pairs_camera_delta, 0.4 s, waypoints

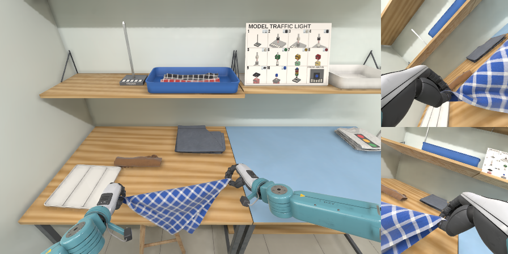R 150 206 671, -44 49 75, -1 -84 54, 1, tips 16 42 122, 21 56 123, 4 60 124. L -245 251 607, -5 45 89, 9 89 -45, 0, tips 15 -43 123, 21 -54 125, 4 -53 124. Base. Head 0 34. Camera 1478, 0 -83 -56

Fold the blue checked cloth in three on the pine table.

R: position x=-1 y=-2 z=+33 rotation rx=+0.8 ry=+0.4 rz=+0.3 grip=-1 thumb thumb_x=+0 thumb_y=+3 thumb_z=-1 index index_x=+0 index_y=-2 index_z=-1 middle middle_x=+0 middle_y=+0 middle_z=+0 | L: position x=+0 y=+4 z=+27 rotation rx=+1.2 ry=+0.2 rz=+0.1 thumb thumb_x=+1 thumb_y=-9 thumb_z=-4 index index_x=-1 index_y=+8 index_z=-3 middle middle_x=+0 middle_y=+1 middle_z=-1 | base forward=+0 left=+0 turn_left=+0.0 | head pan=+0.1 tilt=+0.0
